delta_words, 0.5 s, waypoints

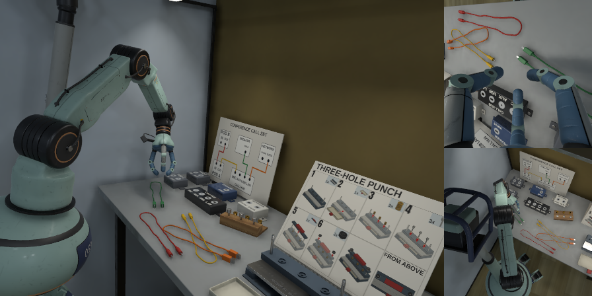R -204 414 1271, 11 83 -55, -18 56 81, 39, tips 0 -34 147, 21 12 147, -21 12 147. Base. Camera 539, 2 23 97, 100 -7 0

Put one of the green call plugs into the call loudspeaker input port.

R left 1 down 53 near 15 tipnear 9 ccw 1 tipright 3 close 18t500515498i492496497m508496497 B500500500
